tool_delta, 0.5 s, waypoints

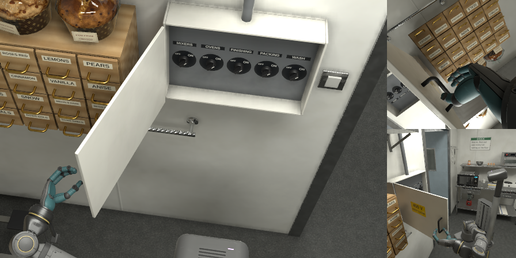R -273 1230 697, 86 -16 49, -50 0 87, 28, tips 13 21 104, 19 63 104, 3 60 105. Camera 2549, 3 82 58, 100 -4 0

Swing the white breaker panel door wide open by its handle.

R499499497500500500502t500496501i499498501m500502500
